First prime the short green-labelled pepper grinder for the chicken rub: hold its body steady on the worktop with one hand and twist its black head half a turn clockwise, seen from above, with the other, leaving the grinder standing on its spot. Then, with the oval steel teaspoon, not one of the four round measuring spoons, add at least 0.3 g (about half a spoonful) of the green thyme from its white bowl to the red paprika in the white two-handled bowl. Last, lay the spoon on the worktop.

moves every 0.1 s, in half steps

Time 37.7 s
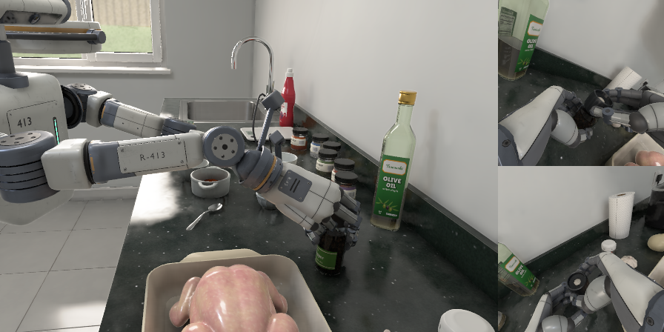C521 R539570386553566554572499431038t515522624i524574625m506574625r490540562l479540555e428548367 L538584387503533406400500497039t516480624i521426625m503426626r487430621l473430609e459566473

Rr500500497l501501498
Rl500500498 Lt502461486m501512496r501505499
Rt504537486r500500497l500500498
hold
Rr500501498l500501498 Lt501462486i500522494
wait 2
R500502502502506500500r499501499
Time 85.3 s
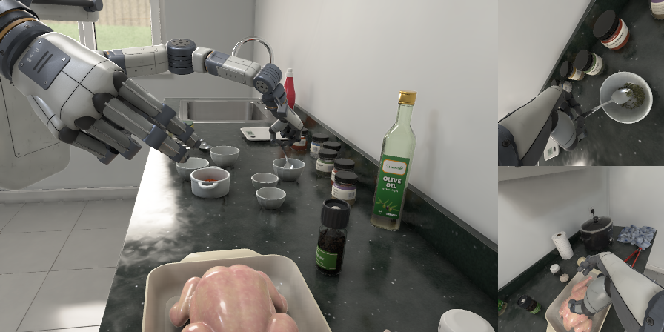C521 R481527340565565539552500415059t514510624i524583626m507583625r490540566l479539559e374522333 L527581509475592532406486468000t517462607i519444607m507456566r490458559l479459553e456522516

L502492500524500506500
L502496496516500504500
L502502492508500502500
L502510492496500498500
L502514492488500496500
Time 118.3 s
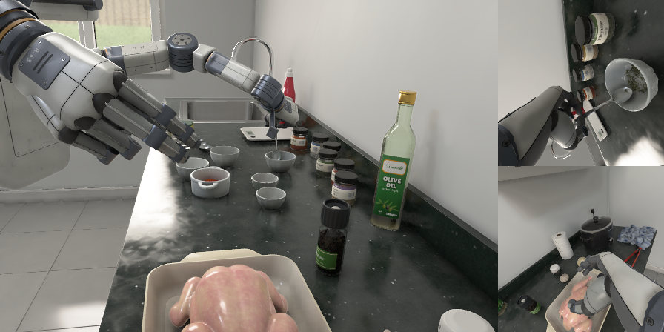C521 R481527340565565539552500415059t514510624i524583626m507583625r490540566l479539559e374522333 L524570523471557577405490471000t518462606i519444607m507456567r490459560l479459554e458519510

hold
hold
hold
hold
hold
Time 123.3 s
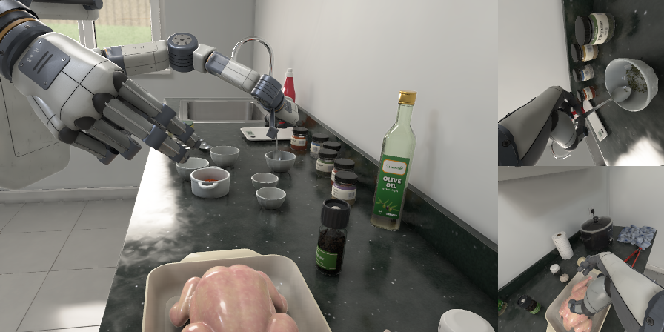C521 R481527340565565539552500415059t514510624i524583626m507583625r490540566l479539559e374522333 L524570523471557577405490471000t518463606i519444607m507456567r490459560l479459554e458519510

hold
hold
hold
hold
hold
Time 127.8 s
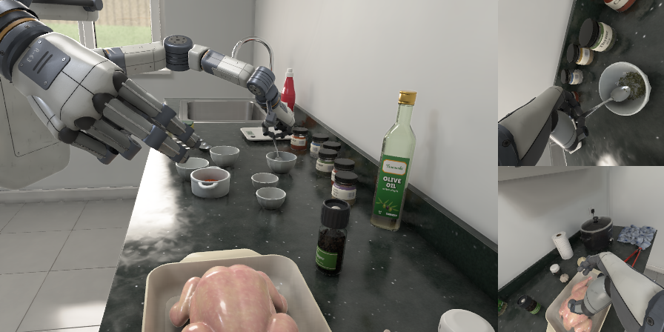C521 R481527340565565539552500415059t514510624i524583626m507583625r490540566l479539559e374522333 L523579524474582551405488472000t518463606i519444606m507456567r490459560l479459554e452520523

hold
hold
hold
hold
hold
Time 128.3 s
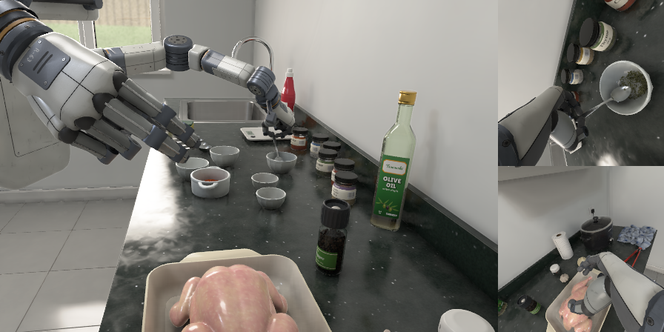C521 R481527340565565539552500415059t514510624i524583626m507583625r490540566l479539559e374522333 L523579524474582551405488472000t518463606i519444606m507456567r490459560l479459554e452520523

hold
L500508498490500498500
L500516496482500496500
L500520494478500494500
L502520492478500494500
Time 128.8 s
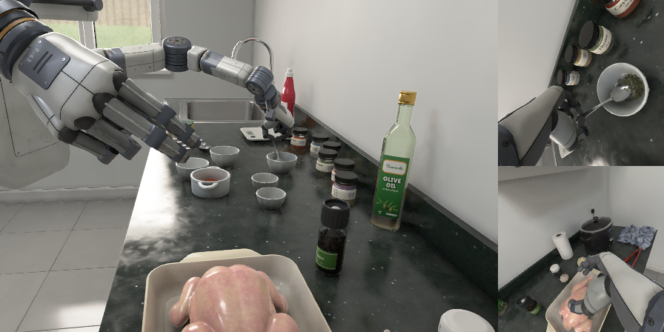C521 R481527340565565539552500415059t514510624i524583626m507583625r490540566l479539559e374522333 L523581524476587544405487473000t518463606i519444606m507456567r490459560l479459554e450522526

L504518490478500494500
L504518490480500494500
L502514490484500496500t501496498i500502499
L502512490486500496500
L502510492486500496500
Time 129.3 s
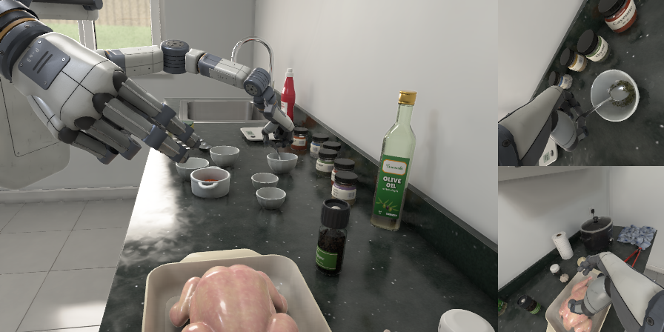C521 R481527340565565539552500415059t514510624i524583626m507583625r490540566l479539559e374522333 L524586520481595526404487476000t518463606i519444606m507456567r490459560l479459554e448524529

L500508498486500496500
L500504500492500498500
hold
hold
hold
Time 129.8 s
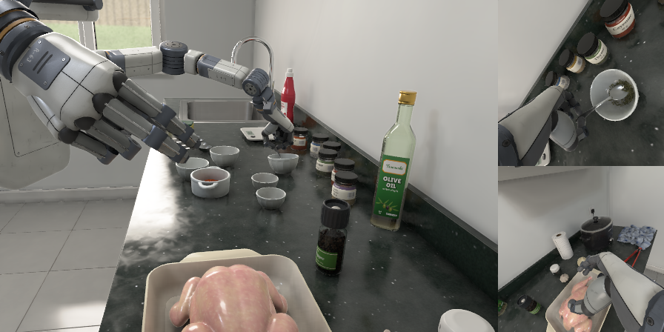C521 R481527340565565539552500415059t514510624i524583626m507583625r490540566l479539559e374522333 L524587519482596520404487477000t518463606i519444606m507456567r490459560l479459554e447524531

hold
hold
hold
hold
hold
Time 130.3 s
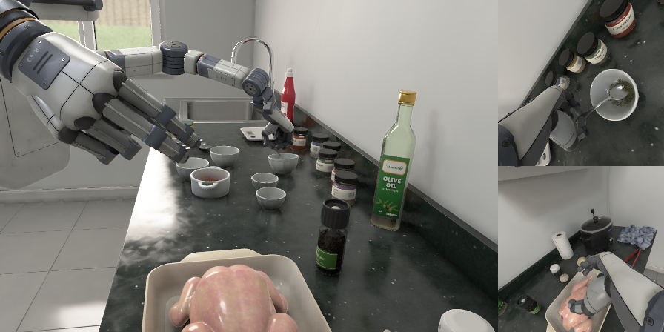C521 R481527340565565539552500415059t514510624i524583626m507583625r490540566l479539559e374522333 L524587519482596520404487477000t518463606i519444606m507456567r490459560l479459554e447524531

hold
hold
hold
hold
hold
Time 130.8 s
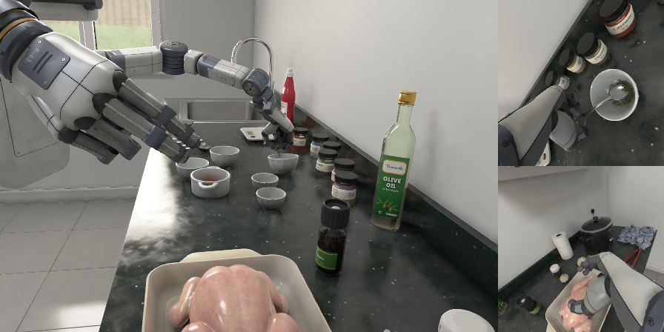C521 R481527340565565539552500415059t514510624i524583626m507583625r490540566l479539559e374522333 L524587519482596520404487477000t518463606i519444606m507456567r490459560l479459554e447524531

hold
hold
hold
hold
hold
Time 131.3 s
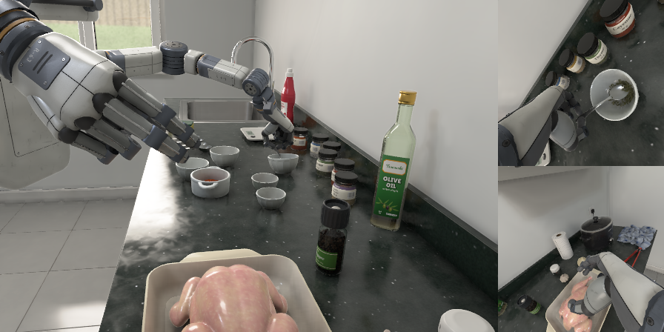C521 R481527340565565539552500415059t514510624i524583626m507583625r490540566l479539559e374522333 L524587519482596520404487477000t518463606i519444606m507456567r490459560l479459554e447524531

hold
hold
hold
hold
hold
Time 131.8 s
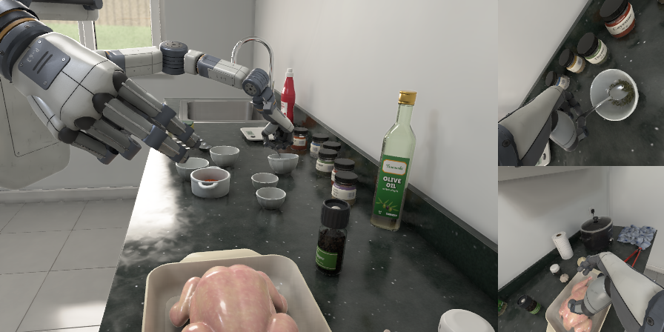C521 R481527340565565539552500415059t514510624i524583626m507583625r490540566l479539559e374522333 L524587519482596520404487477000t518463606i519444606m507456567r490459560l479459554e447524531

hold
hold
hold
hold
hold
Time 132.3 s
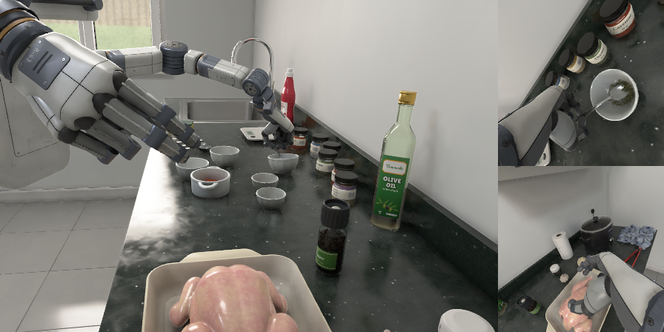C521 R481527340565565539552500415059t514510624i524583626m507583625r490540566l479539559e374522333 L524587519482596520404487477000t518463606i519444606m507456567r490459560l479459554e447524531

hold
hold
hold
hold
hold
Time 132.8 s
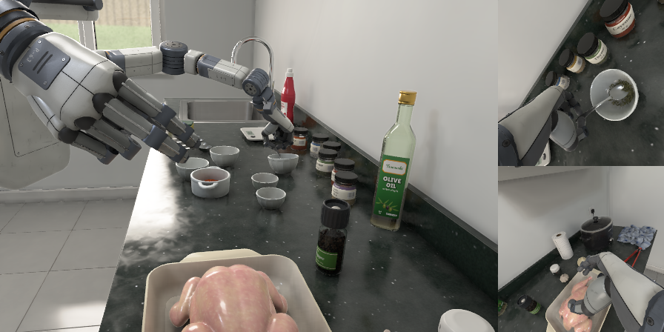C521 R481527340565565539552500415059t514510624i524583626m507583625r490540566l479539559e374522333 L524587519482596520404487477000t518463606i519444606m507456567r490459560l479459554e447524531

hold
hold
hold
hold
hold
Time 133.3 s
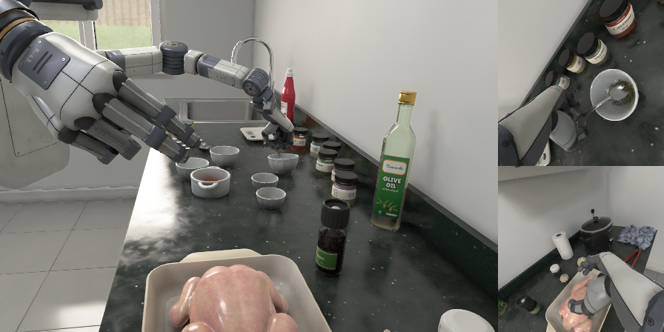C521 R481527340565565539552500415059t514510624i524583626m507583625r490540566l479539559e374522333 L524587519482596520404487477000t518463606i519444606m507456567r490459560l479459554e447524531

hold
hold
hold
hold
hold
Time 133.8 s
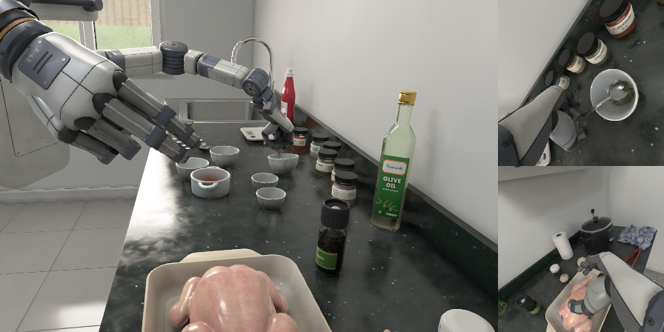C521 R481527340565565539552500415059t514510624i524583626m507583625r490540566l479539559e374522333 L524587519482596520404487477000t518463606i519444606m507456567r490459560l479459554e447524531

hold
hold
hold
hold
hold
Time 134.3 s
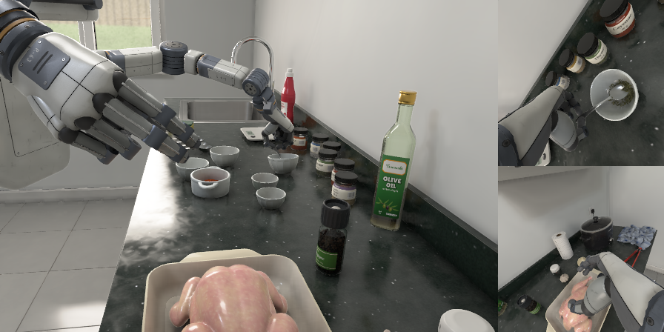C521 R481527340565565539552500415059t514510624i524583626m507583625r490540566l479539559e374522333 L524587519482596520404487477000t518463606i519444606m507456567r490459560l479459554e447524531

hold
hold
hold
hold
hold
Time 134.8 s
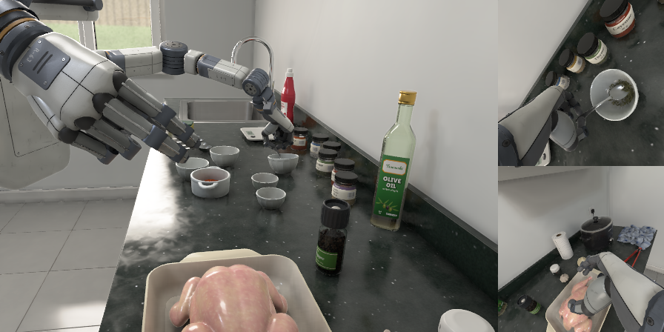C521 R481527340565565539552500415059t514510624i524583626m507583625r490540566l479539559e374522333 L524587519482596520404487477000t518463606i519444606m507456567r490459560l479459554e447524531

hold
hold
hold
hold
hold
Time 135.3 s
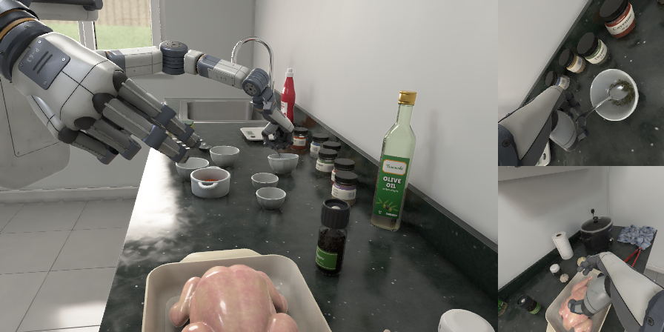C521 R481527340565565539552500415059t514510624i524583626m507583625r490540566l479539559e374522333 L524587519482596520404487477000t518463606i519444606m507456567r490459560l479459554e447524531

hold
hold
hold
hold
hold
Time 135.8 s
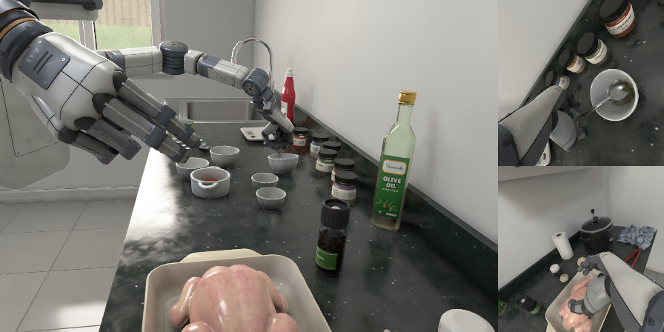C521 R481527340565565539552500415059t514510624i524583626m507583625r490540566l479539559e374522333 L524587519482596520404487477000t518463606i519444606m507456567r490459560l479459554e447524531

hold
hold
hold
hold
hold
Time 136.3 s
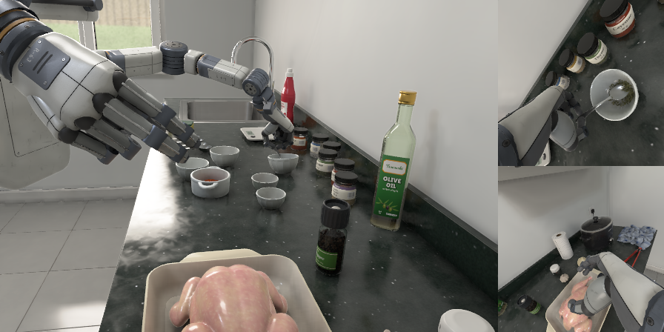C521 R481527340565565539552500415059t514510624i524583626m507583625r490540566l479539559e374522333 L524587519482596520404487477000t518463606i519444606m507456567r490459560l479459554e447524531

hold
hold
hold
hold
hold
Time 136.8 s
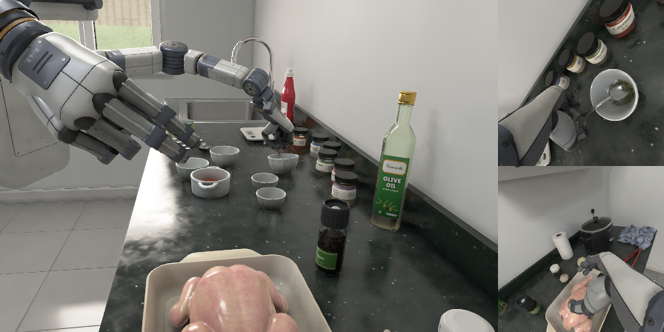C521 R481527340565565539552500415059t514510624i524583626m507583625r490540566l479539559e374522333 L524587519482596520404487477000t518463606i519444606m507456567r490459560l479459554e447524531

hold
hold
hold
hold
hold
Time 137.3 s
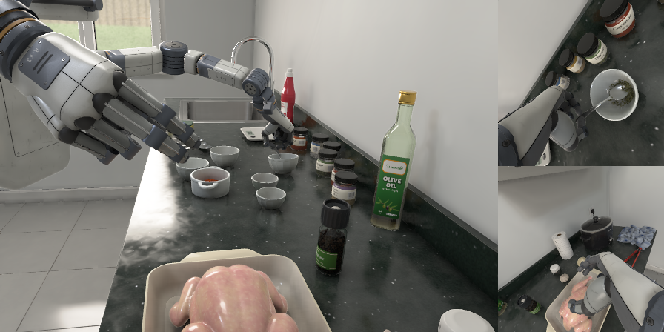C521 R481527340565565539552500415059t514510624i524583626m507583625r490540566l479539559e374522333 L524587519482596520404487477000t518463606i519444606m507456567r490459560l479459554e447524531

hold
hold
hold
hold
hold
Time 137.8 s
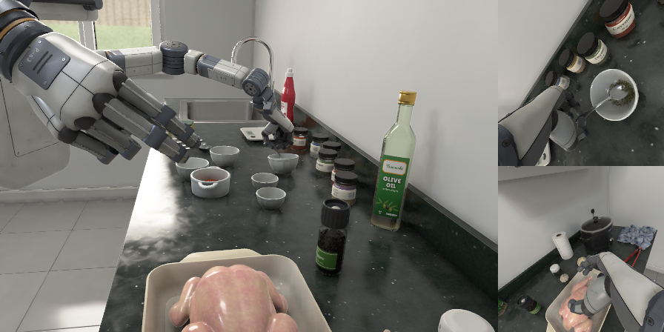C521 R481527340565565539552500415059t514510624i524583626m507583625r490540566l479539559e374522333 L524587519482596520404487477000t518463606i519444606m507456567r490459560l479459554e447524531

hold
hold
hold
hold
hold
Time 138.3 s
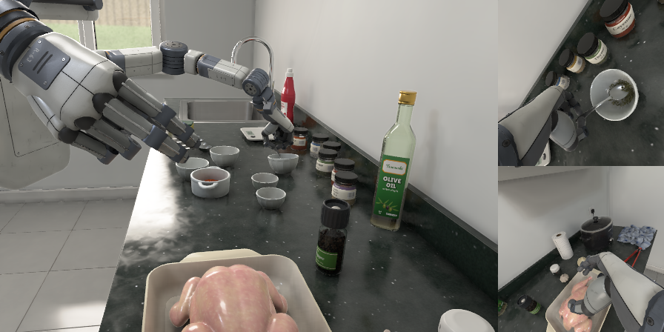C521 R481527340565565539552500415059t514510624i524583626m507583625r490540566l479539559e374522333 L524587519482596520404487477000t518463606i519444606m507456567r490459560l479459554e447524531

hold
hold
hold
hold
hold
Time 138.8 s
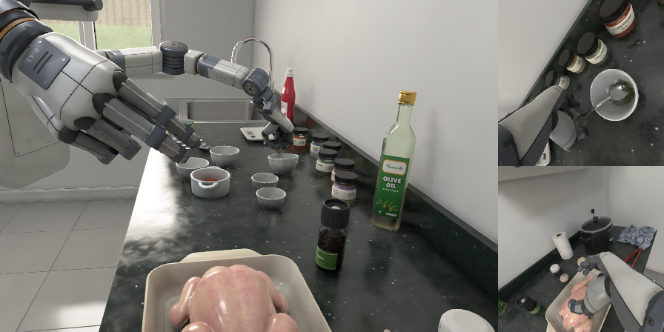C521 R481527340565565539552500415059t514510624i524583626m507583625r490540566l479539559e374522333 L524587519482596520404487477000t518463606i519444606m507456567r490459560l479459554e447524531

hold
hold
hold
hold
hold
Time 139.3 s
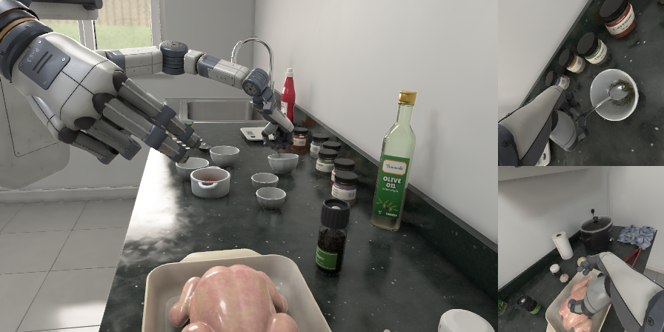C521 R481527340565565539552500415059t514510624i524583626m507583625r490540566l479539559e374522333 L524587519482596520404487477000t518463606i519444606m507456567r490459560l479459554e447524531

hold
hold
hold
hold
hold
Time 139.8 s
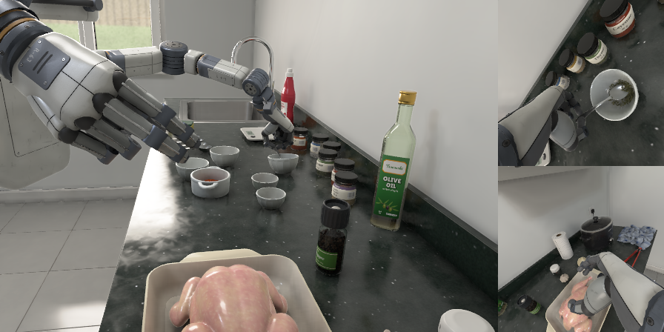C521 R481527340565565539552500415059t514510624i524583626m507583625r490540566l479539559e374522333 L524587519482596520404487477000t518463606i519444606m507456567r490459560l479459554e447524531

hold
hold
hold
Lt499496498i500503499
hold
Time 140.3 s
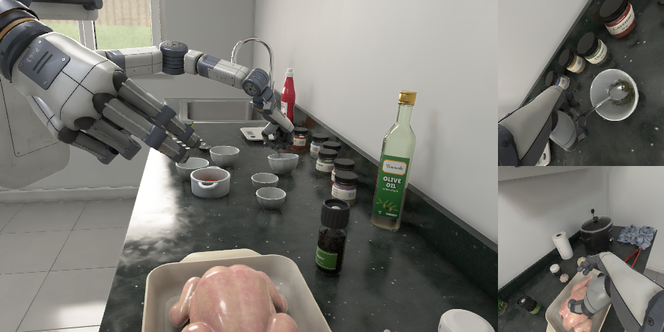C521 R481527340565565539552500415059t514510624i524583626m507583625r490540566l479539559e374522333 L524587519482596520404487477000t518463606i519444607m507456567r490459560l479459554e447524531

hold
hold
hold
hold
hold
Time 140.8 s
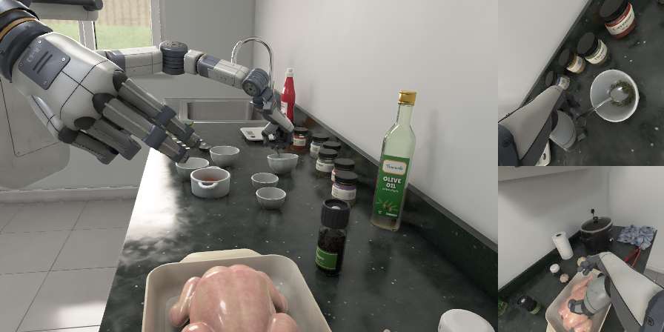C521 R481527340565565539552500415059t514510624i524583626m507583625r490540566l479539559e374522333 L524587519482596520404487477000t518463606i519444607m507456567r490459560l479459554e447524531

hold
hold
hold
hold
hold
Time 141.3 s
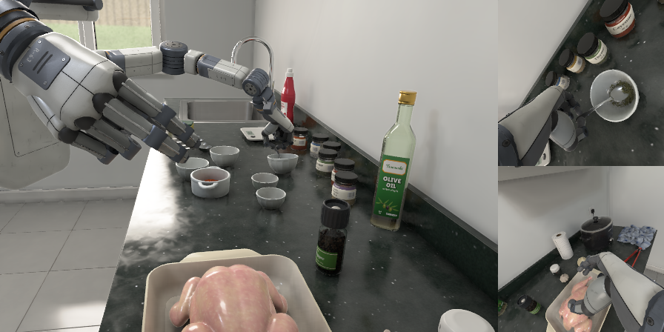C521 R481527340565565539552500415059t514510624i524583626m507583625r490540566l479539559e374522333 L524587519482596520404487477000t518463606i519444607m507456567r490459560l479459554e447524531

hold
hold
hold
hold
hold
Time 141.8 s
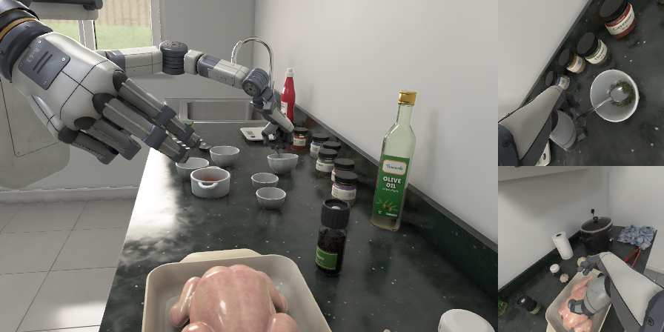C521 R481527340565565539552500415059t514510624i524583626m507583625r490540566l479539559e374522333 L524587519482596520404487477000t518463606i519444607m507456567r490459560l479459554e447524531

hold
hold
hold
hold
hold
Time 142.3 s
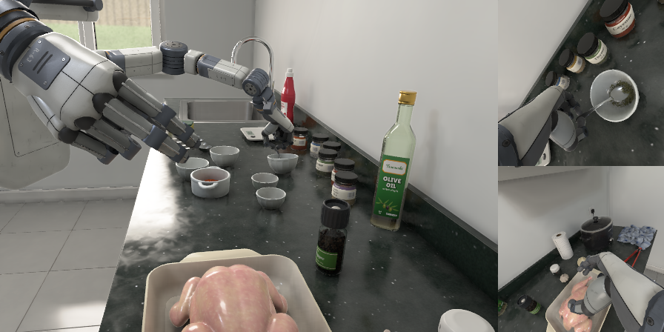C521 R481527340565565539552500415059t514510624i524583626m507583625r490540566l479539559e374522333 L524587519482596520404487477000t518463606i519444607m507456567r490459560l479459554e447524531

hold
hold
hold
hold
hold
